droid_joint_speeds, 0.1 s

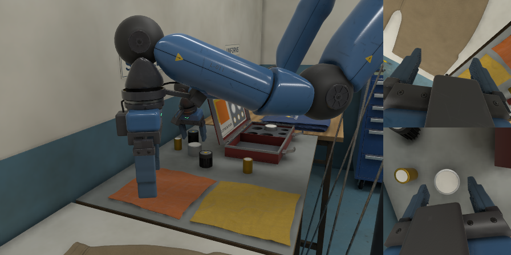R joints 16 16 76 -20 -95 100, 482 -411 82, -16 -31 -94, -89 46 0, 75. L joints 5 30 83 0 -114 -5, 600 260 233, 0 0 -100, 0 -100 0, 94. Torso joints 793. Base. Camera 550 738 457, -5 -96 -28, -100 6 -3

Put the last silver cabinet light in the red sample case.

[0.02, 0.00, -0.01, 0.00, 0.01, -0.02, 0.20, 0.00, 0.01, -0.01, 0.00, 0.01, 0.00, 0.00, 0.000, 0.000, 0.000, 0.00]
